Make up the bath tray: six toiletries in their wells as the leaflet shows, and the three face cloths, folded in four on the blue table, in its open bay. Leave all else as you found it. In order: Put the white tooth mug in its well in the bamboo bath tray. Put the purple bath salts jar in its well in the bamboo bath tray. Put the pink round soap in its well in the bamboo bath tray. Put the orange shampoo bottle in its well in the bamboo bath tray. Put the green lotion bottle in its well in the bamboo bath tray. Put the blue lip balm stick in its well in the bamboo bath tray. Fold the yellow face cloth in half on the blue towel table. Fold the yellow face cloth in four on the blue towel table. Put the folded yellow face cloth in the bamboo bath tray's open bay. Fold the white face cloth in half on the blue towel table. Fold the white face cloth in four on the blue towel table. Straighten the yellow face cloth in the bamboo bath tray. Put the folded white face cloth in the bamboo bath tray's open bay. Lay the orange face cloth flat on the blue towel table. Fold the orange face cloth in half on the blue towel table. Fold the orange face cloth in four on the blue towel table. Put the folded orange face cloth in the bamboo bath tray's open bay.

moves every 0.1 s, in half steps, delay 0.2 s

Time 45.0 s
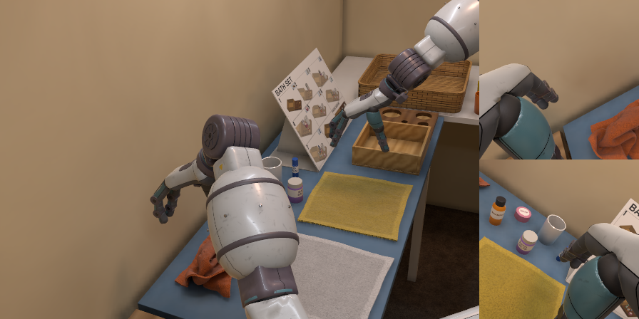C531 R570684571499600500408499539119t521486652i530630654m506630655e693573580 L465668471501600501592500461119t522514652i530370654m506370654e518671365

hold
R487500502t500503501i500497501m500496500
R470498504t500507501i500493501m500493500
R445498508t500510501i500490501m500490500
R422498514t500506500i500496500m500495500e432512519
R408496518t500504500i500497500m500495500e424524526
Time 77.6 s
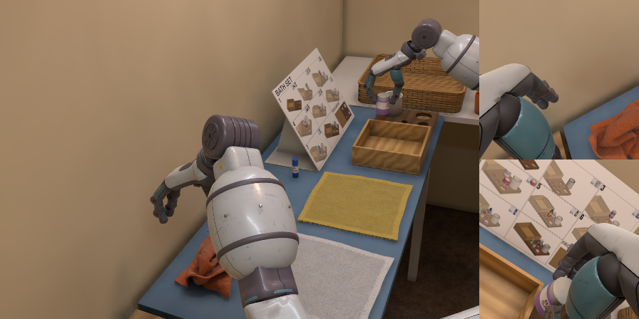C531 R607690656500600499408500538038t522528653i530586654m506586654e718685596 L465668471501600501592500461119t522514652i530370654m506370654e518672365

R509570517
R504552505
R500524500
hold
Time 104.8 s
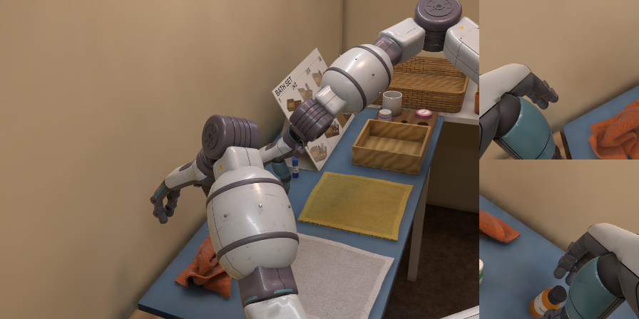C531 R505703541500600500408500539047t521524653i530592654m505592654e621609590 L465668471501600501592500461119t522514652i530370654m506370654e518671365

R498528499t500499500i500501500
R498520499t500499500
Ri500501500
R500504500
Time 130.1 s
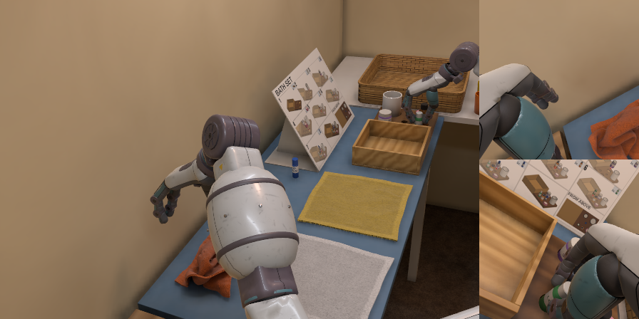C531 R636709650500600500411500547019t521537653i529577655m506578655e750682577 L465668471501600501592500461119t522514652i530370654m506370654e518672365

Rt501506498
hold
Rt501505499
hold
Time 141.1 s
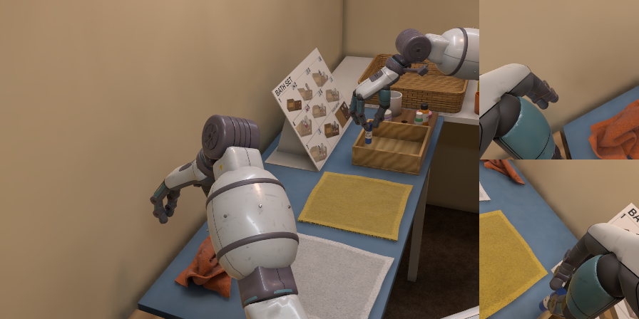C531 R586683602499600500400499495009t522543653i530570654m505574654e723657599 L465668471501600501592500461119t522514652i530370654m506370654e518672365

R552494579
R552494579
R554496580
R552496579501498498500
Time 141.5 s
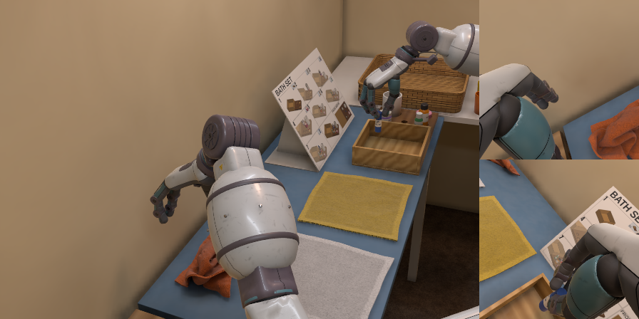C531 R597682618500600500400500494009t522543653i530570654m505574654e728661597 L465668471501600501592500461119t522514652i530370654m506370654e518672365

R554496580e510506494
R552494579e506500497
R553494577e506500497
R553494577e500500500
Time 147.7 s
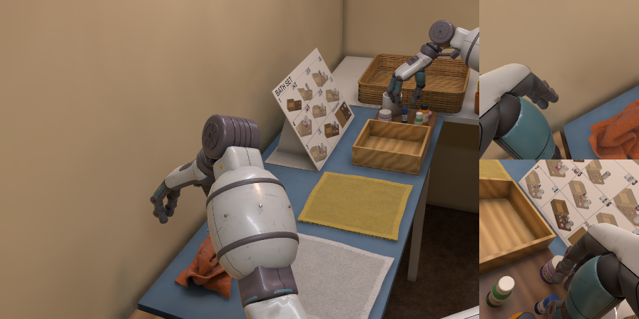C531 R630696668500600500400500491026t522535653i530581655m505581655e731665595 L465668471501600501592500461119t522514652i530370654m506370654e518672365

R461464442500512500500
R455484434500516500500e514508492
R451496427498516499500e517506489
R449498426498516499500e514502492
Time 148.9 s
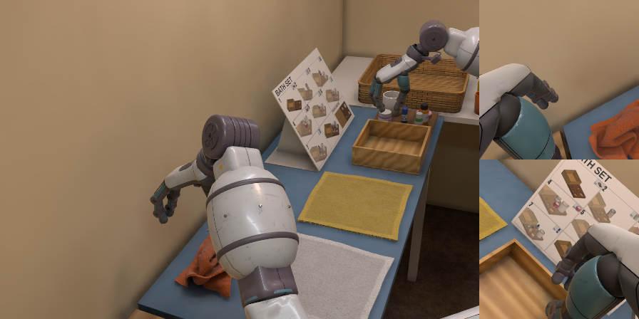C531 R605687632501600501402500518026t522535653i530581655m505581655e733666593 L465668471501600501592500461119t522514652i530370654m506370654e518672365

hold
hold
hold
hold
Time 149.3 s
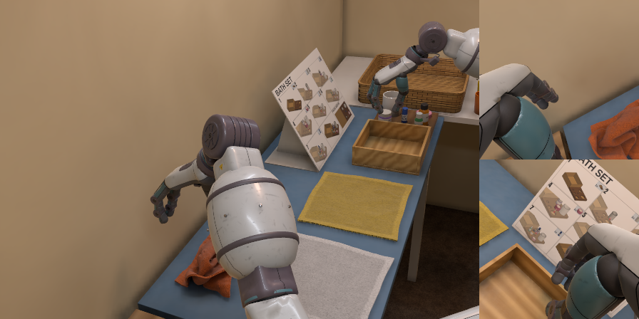C531 R604687630500600500402500519026t522535653i530581655m505581655e733666593 L465668471501600501592500461119t522514652i530370654m506370654e518672365

Re503492499 L500502500
hold
R500502500e504484497 Le504494497
Re504484497 Le505492496
Re505478498 Le508486493
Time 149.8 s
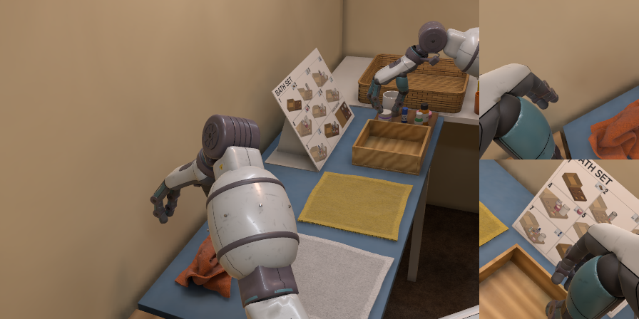C531 R604687630500600500402500519026t522535653i530581655m505581655e733664593 L465668471501600501592500461119t522514652i530370654m506370654e519671365

Re506478497 Le508486493
Re506474497 L500502500e509484491
Re506472497 Le509484491
Re506470497 Le509482491
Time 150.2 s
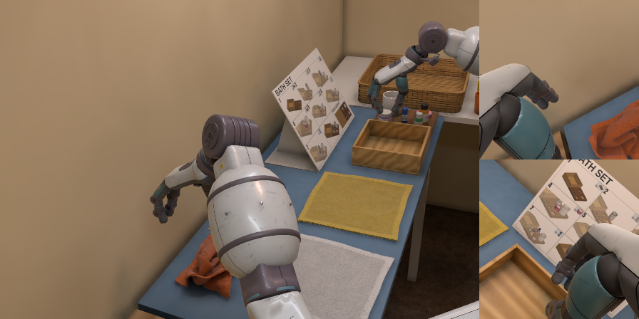C531 R604687630500600500402500519026t522535653i530581655m505581655e734659593 L465668471501600501592500461119t522514652i530370654m506370654e520668364

Re506468497 Le511480492
R500502500e506464497 Le512478491
Re506462497 Le512476491
Re506464497 Le512478491
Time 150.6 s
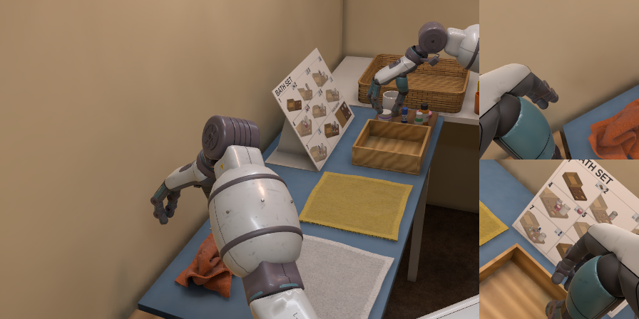C531 R604687630500600500402500519026t522535653i530581655m505581655e736653592 L465668471501600501592500461119t522514652i530370654m506370654e522664362

Re506464497 Le511478492
Re504466497 Le511478492
Re504466497 L500502500e511478492
Re504464497 Le513476493
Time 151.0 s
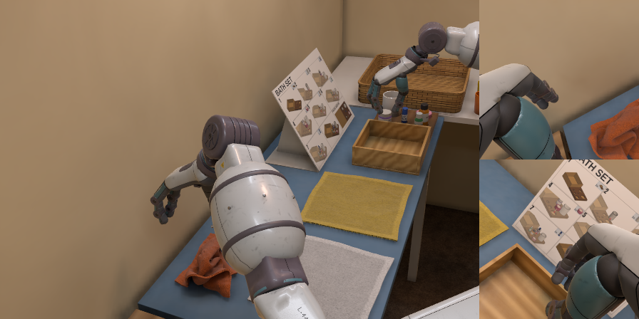C531 R604687630500600500402500519026t522535653i530581655m505581655e737645591 L465668471501600501592500461119t522514652i530370654m506370654e525659360

Re504458497 Le514472492
Re503454499 Le514468492
Re503454499 Le514470492
Re502454501 Le516470493
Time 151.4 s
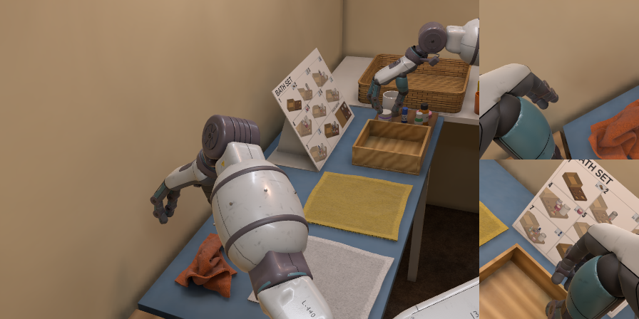C531 R604687630500600500402500519026t522535653i530581655m505581655e737637591 L465668471501600501592500461119t522514652i530370654m506370654e527654359

Re502450501 Le516468493
Re499448502 Le517466494
Re498444503 Le517464494
R500498500e498446503 L500498500e516464495
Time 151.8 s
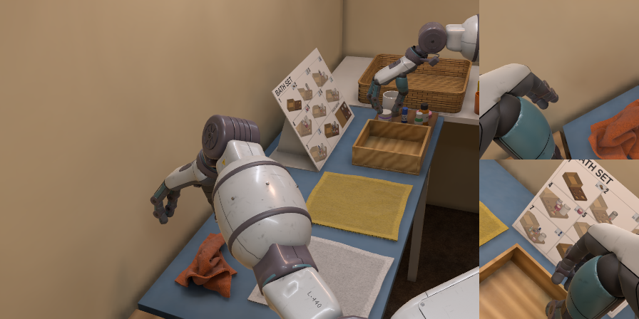C531 R604687630500600500402500519026t522535653i530581655m505581655e738630591 L465668471501600501592500461119t522514652i530370654m506370654e529649358

Re498454503 Le514470496
R500498500e498466503 Le513478498
Re498472503 L500500500e510482499
Le507484499
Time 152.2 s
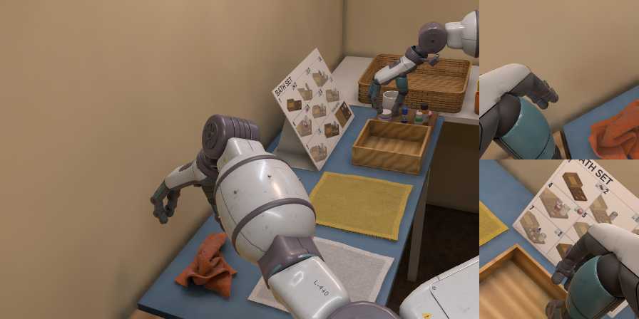C531 R604687630500600500402500519026t522535653i530581655m505581655e737618592 L465668471501600500592499461119t522514652i530370654m506370654e533641357

R500496500 L500496500
R498496499
hold
hold
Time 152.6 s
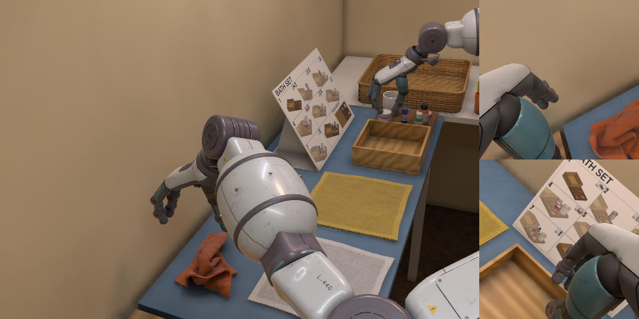C531 R604687630500600500402500519026t522535653i530581655m505581655e737615592 L465668471501600501592499461119t522514652i530370654m506370654e534639357

hold
R500498500
hold
Rt500499500i500501500 L502498501t500499500i500501500m500501500
R496500491500502500500t500496500i500504500m501504500 L515502510t500496501i500504501m500505500
R488500480t500492500i500507500m501508500 L531508522t500492501i500507501m500508500
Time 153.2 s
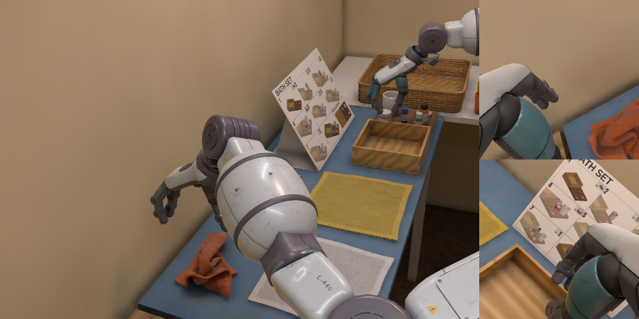C531 R604687630500600500402500519026t522535653i530581655m505581655e737615592 L465668471501600501592500461119t522514652i530370654m506370654e534639357

R481502464500504500500t500490500i500510500m500510500 L554516539t500490501i500509501m500510500
R476504457499506502500t500491500i500509500m500509500e490488506 L571522549t500490500i500510500m500511500
R474504449499506502500t500494500e490486506 L581526556t500490500i500510500m500511500
R472504448500506500500e486484508 L581524556t500490500i500510500m500511500
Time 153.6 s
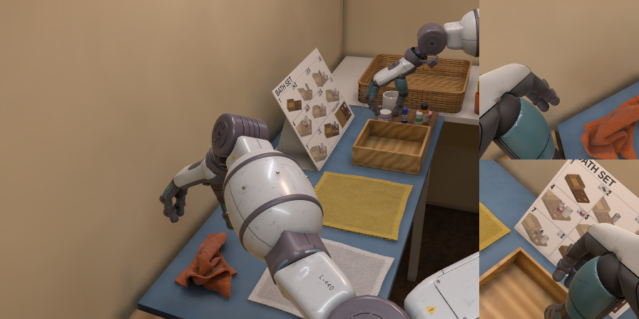C531 R602687625500600500402500521044t521526653i530590655m506590655e736614593 L473670477501600501592500461104t522504653i530380655m506380654e535643360

R473506446500508500500e483486509 L583528557500500500500t500489500i500510500m500511500
R472506448501508503500e483480511 L581528556t500489500i500511500m500511500
R472504448501506503500e481480510 L582524559t500489500i500510500m500511500
R473506446500506500500 L583526557500500500500t500490500i500510500m500506500
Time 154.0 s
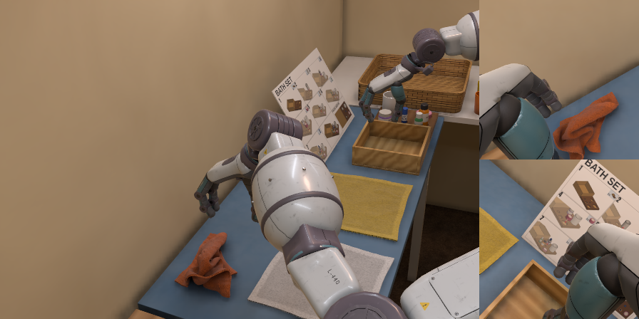C531 R596688615500600500403500526052t521522653i530594655m506594655e732610595 L489676488500600501592500461077t522491653i530394655m506394654e535648366

R472502448500506500500 L583526557t500498500i500505500m500505500
R472506448500506500500 L581526556t500498500i500504500m500504500e506524551
R472506448499506502500 L581526556499500502500t500497500e505522553
R470504447499508502500 L580524558e507522557
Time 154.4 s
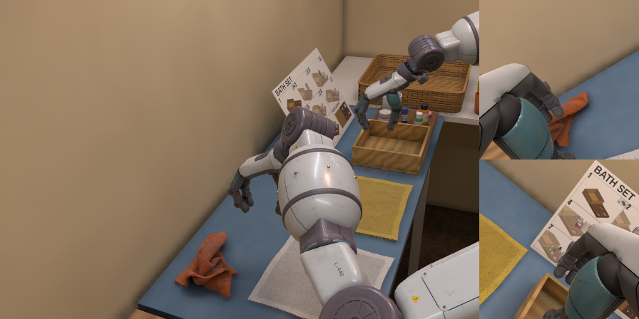C531 R590689604499600501405499530052t521522653i530594655m506594655e726605598 L506681499500600501592500461058t522482653i530404655m506403654e537653376

R474508449499508502500 L583528557i500503500m500501500e512528561
R474512449499510502500 L581526556i500501500e513528562
R474520451500508500500 L583528557e515528563
R473524453500506500500 L580524558i500499500e517526564
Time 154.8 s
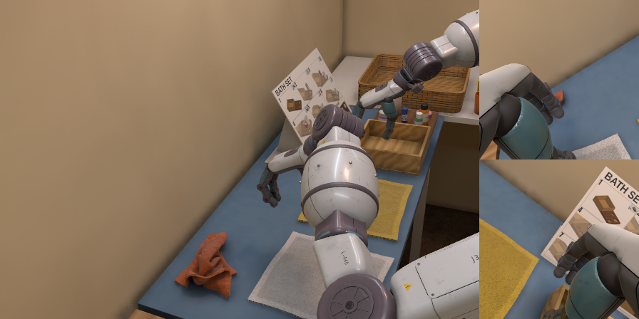C531 R585691594498600500406498535052t521522653i530594655m506594655e717598601 L522686511499600500592501461052t522479653i530407655m506406654e539659388

R477534460 L581528556e521526564
R483544465 L580534554e525528562
R489550475 L578544550e528532557
R493554484 L572554544e530534549
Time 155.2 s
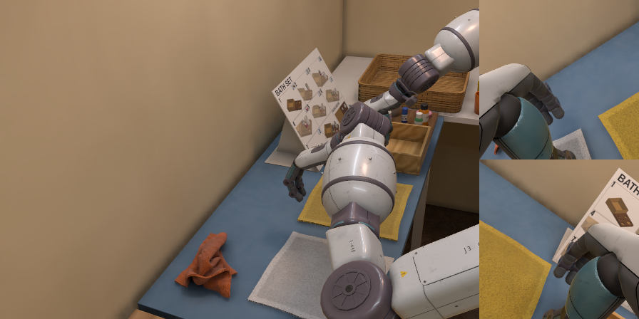C531 R580695586499600500408499539052t521522653i530594655m506594655e707593603 L536691521499600500592501461052t522479653i530406655m506406654e542662398

R494558490 L563570535e533538535
R495556493 L552578526502500501500e534538521
R495548493 L539572517e528534511
R498536495 L526556510
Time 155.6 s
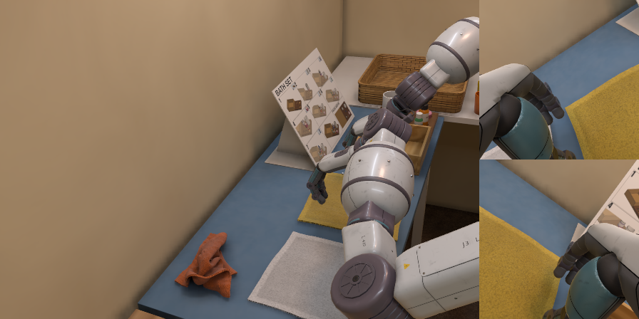C531 R578708582499600500408499539052t521522653i530594655m506594655e694593605 L552704530499600500592501461052t522479653i530406655m506406654e549671409

R499518497 L514530503
R500506500
hold
hold
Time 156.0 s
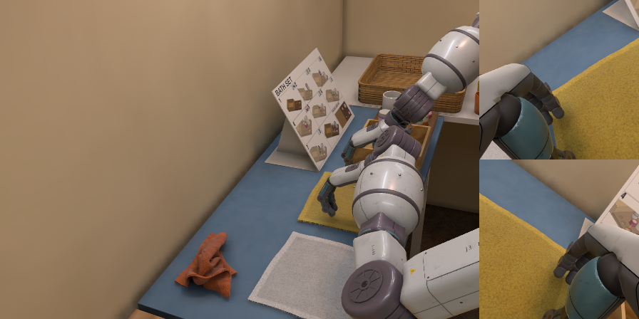C531 R578714581499600500408499539052t521522653i530594655m506594655e691594605 L557714532498600501592502461052t522478653i530406655m506406654e552675410

hold
hold
R500504500 L500504500
R500508500e488494500 L500510500
R502514501e484492500 L502518501
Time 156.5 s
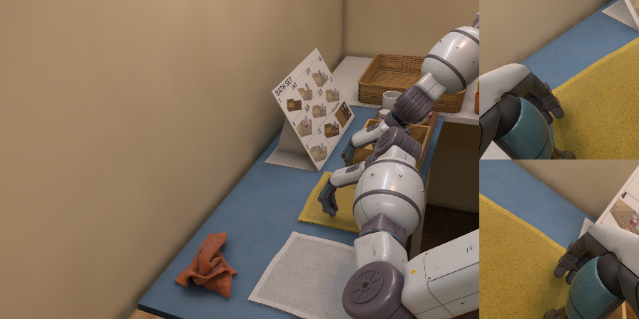C531 R578714581498600500408498539052t521522653i530594655m506594655e691594605 L557714532499600501592502461052t522478653i530406655m506406654e552675410

R501518498502500501500e481492501 L501520498
R503520499 L503520499
R503514499 L501514498
L502506501500502500500
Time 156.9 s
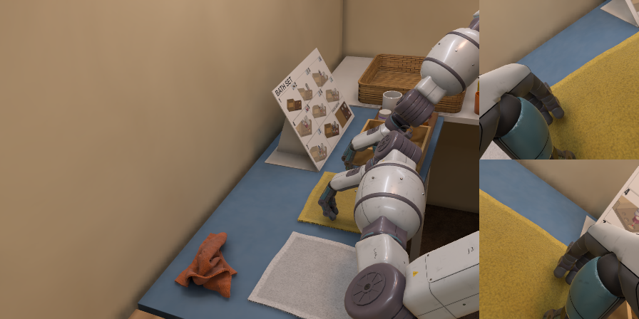C531 R578718581498600501408498539052t521522653i530594655m506594655e688593605 L557718532499600501592502462052t522478653i530406655m506406654e553676409

hold
hold
hold
R500502500
R500504500 L500504500
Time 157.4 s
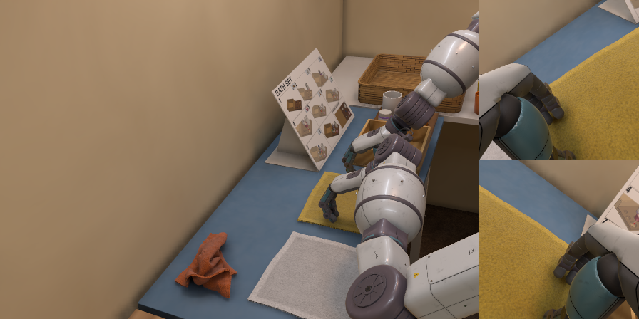C531 R578718581498600501408498539052t521522653i530594655m506594655e688593605 L558718532499600501592502461052t522478653i530406655m506406654e554676409

R500506500 L500506500
R500506500 L500508500
R500506500 L498506499
R500506500 L500508500
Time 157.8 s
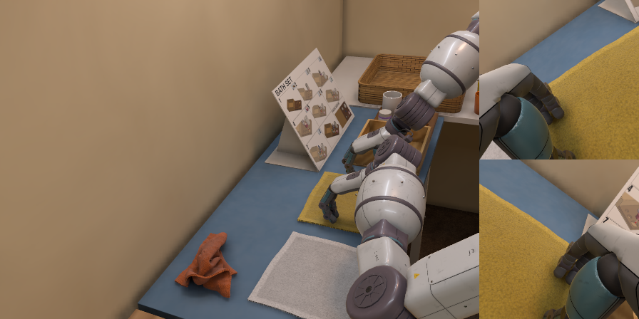C531 R578719581498600501408498539052t521522653i530594655m506594655e687594605 L557719532499600501592502461052t522478653i530406655m506406654e554677409

R499506502 L500508500
R497506501 L500508500
R500506500 L498506499
R500508500 L498508499
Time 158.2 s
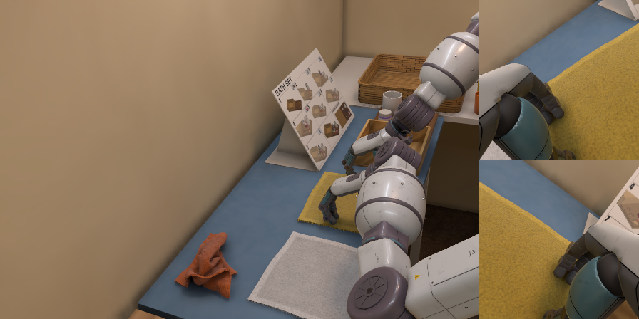C531 R578720581498600501408498539052t521522653i530594655m506594655e686594606 L557721532499600501592502461052t522478653i530406655m506406654e554677408

Lt499500500
Li500500499
hold
hold
hold
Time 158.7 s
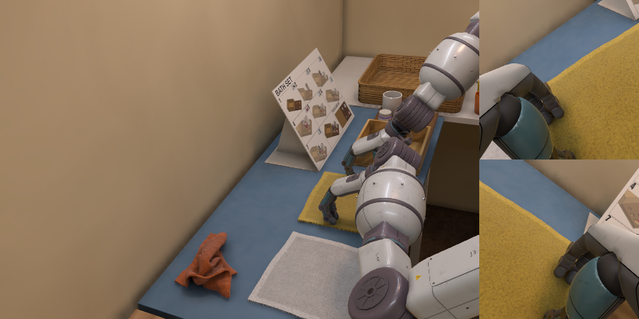C531 R578721581498600501408498539052t521522653i530594655m506594654e686594606 L558721532499600501592501461052t522478653i530406654m506406654e554677408

Rt500505500i500496500m500497500 Lt499497500i500502500m500503500
Rt500507500i500494500m500495500 Lt500495500i500504501m500505500
Ri500494500m500495500
Rt501506500i500494500m500495500 Lt500495500i500504500m500505500
Rt501505500i500494500m500495500 Lt500496500i500506500m500505500
Ri500493500m500495500 Lt500496500i500506500m500505500
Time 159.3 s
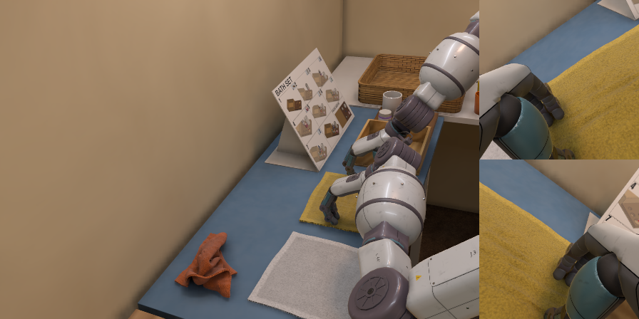C531 R578721580498600501408498539043t521526653i530589655m506590654e686594606 L558721532499600501592501461046t522476653i530409655m506410654e554678408

R501508503t500505500i500493500m500495500 Lt500495500i500505500m500505500
Rt500505500i500493500m500495500 Lt500495500i500506500m500505500
R499506502t500506499i500493499m500495500 L497506501t500495500i500506500m500505500
Rt500506499i500493499m500495500 Lt500494500i500506500m500505500
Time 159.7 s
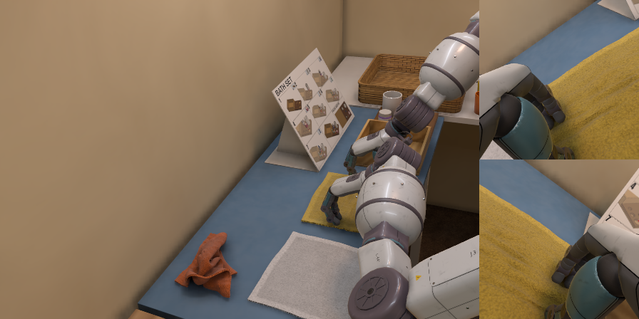C531 R578721580498600501408498539032t521530654i530580655m506583654e686594606 L558721532499600501592501461036t521473653i529416655m506417654e554677408

Rt500506500i500494500m500495500 Lt500494500i500506500m500505500
R501506503i500495500m500495500 L498508499t500494500i500506500m500505500
Rt500504500i500495500m500496500 L500508500t500494500i500506500m500505500
Rt500506500i500494500m500496500 Lt500493499i500507499m500505500
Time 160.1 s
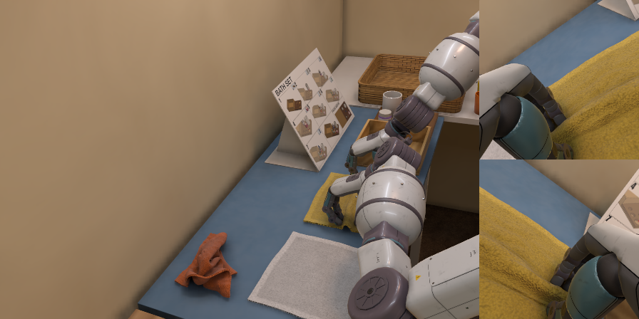C531 R578721580498600501408498539020t521535653i530574655m506577654e685594606 L557721532499600501592501461026t521468654i529422655m506422654e554677408

Rt500506500i500494500m500496500 Lt500493499i500507499m500505500
Rt500506500i500494500m500496501 L497506501t500494500i500506500m500505500
Rt500506500i500493499m500496500 Lt500495500i500504500m500505500
Rt500507500m500495500 L498508499t500495500i500505500m500504500
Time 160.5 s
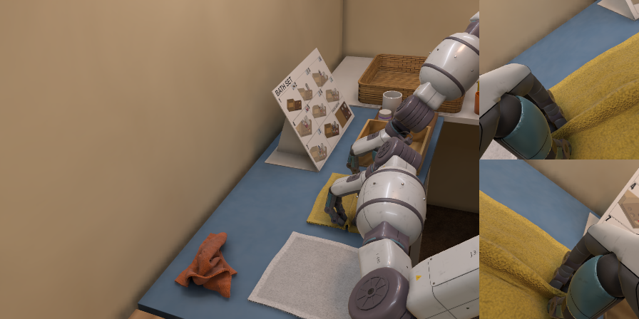C531 R578721580498600501408498539009t521540654i530567655m506572654e686594606 L558721532499600501592501461012t521462653i529430654m506429654e554678408

Rt500503500m500495500 L498508499t500494500i500506500m500505500
Rt500502499i499496499m500495500 Lt500496500i500506499m500505500
Rm500494500 Lt500499499i500505499m500505500
Rt500510498i499493498m500498499 Lt500492498i500506498m500502499
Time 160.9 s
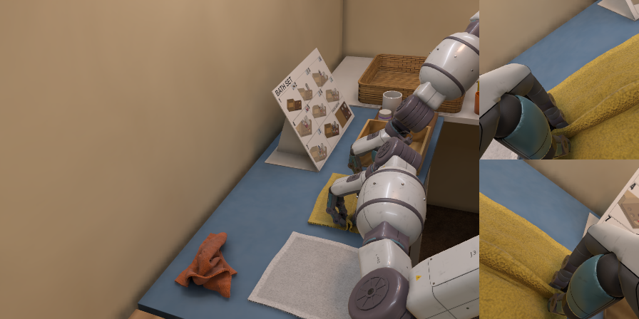C531 R578720581498600501408498539003t521542655i531565656m506566655e686594606 L558720532499600501592502461003t521458654i530434656m506435655e554678408

Rt502519495i499488496m500497498 L498508499t501482495i500512496m500503498
R503508502500502500500t503528491i499483493m500495496 L500506500t502473491i499516493m500505496
R501506503t503530490i499480492m500493496 Lt502471490i499518492m500507496
Rt503530489 Li499518492
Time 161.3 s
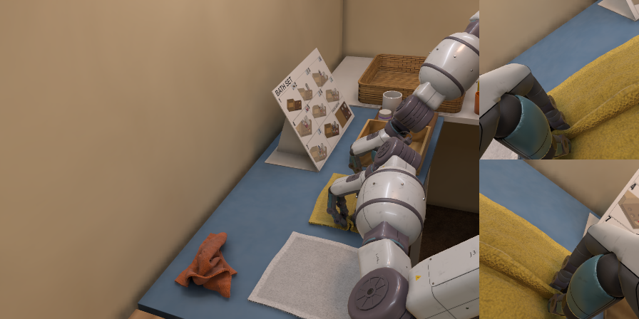C531 R578720580498600501408498539002t521542654i530564655m506564655e686594606 L558720532499600501592501461002t522458654i530436655m506436654e554678408

Li498519492
R501508503m501494497 L498508499
hold
L497506498
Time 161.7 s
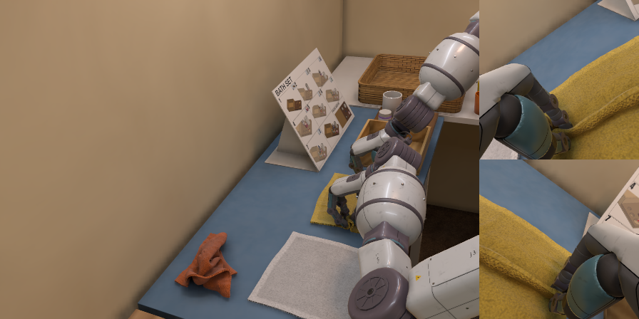C531 R578720580498600501408498539000t520543654i526564655m505563654e685594606 L558721532499600501592502461000t521455654i532436655m505438653e555678409

hold
R503506504 L497508498
hold
hold
R501508503
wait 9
R501496503 L497498498
R502486501 L497488498497498501500
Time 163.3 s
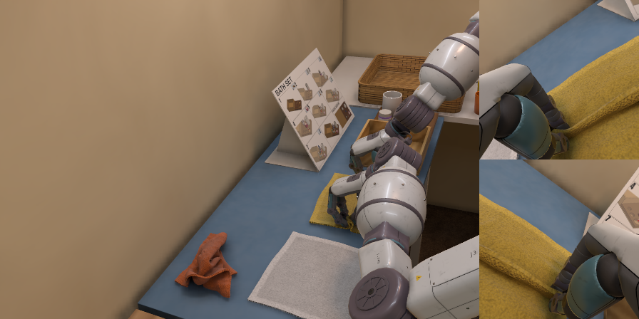C531 R578721580498600501408498539000t520543654i526564655m506563654e685594606 L558721532499600501592502461000t520455654i529435655m505438653e555678408

R501470498 L497470496
R502458497500498500500 L500456496
R502450492 L503450490
R504450489 L504452489e485482503
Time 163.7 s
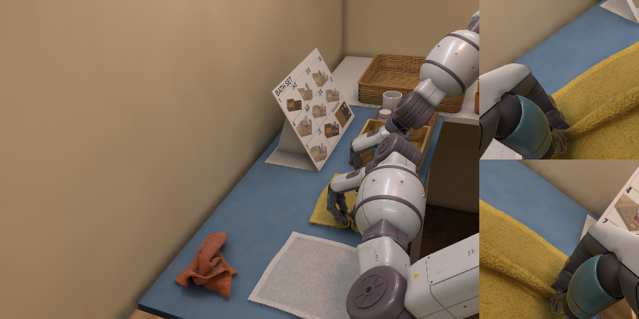C531 R578715580498600501408498539000t520543654i526564655m506563654e689592605 L557715532498600500592502462000t520455654i529435655m505438653e554677409

R505452487499500497500 L502452488498500499500e483480502
R504454489 L501452487e486480501
R502454488 L502454485e489484499
R503452486 L503454483498500499500e488486500
